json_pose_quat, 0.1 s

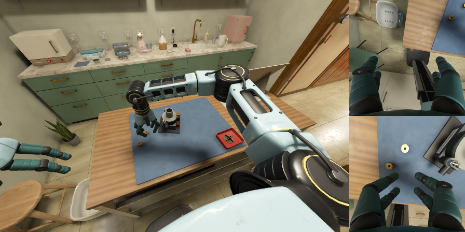R 484 -87 121, 0 -1 -100, 0 -100 1, 31, tips 18 -24 131, 19 24 131, -19 23 131, -19 -23 131. L 352 214 295, 0 0 -100, 0 -100 0, 112, tips 19 66 131, 19 -66 131, -19 -66 131, -19 66 131. Base. Head -28 47. Camera 124 -37 583, 60 -33 -73, -47 -88 0
{"right": {"position": [0.484, -0.087, 0.121], "rotation": [0.005, 1.000, 0.002, -0.002], "gripper": 0.031, "thumb": [0.018, -0.024, 0.131], "index": [0.019, 0.024, 0.131], "middle": [-0.019, 0.023, 0.131], "ring": [-0.019, -0.023, 0.131]}, "left": {"position": [0.352, 0.214, 0.295], "rotation": [0.000, -1.000, 0.000, 0.001], "gripper": 0.112, "thumb": [0.019, 0.066, 0.131], "index": [0.019, -0.066, 0.131], "middle": [-0.019, -0.066, 0.131], "ring": [-0.019, 0.066, 0.131]}, "base": [0.000, 0.000, 0.000], "head": [-0.494, 0.812]}

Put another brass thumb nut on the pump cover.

{"right": {"position": [0.481, -0.036, 0.082], "rotation": [0.001, 1.000, -0.003, 0.000], "thumb": [0.018, -0.023, 0.131], "ring": [-0.019, -0.022, 0.130]}, "head": [-0.491, 0.812]}
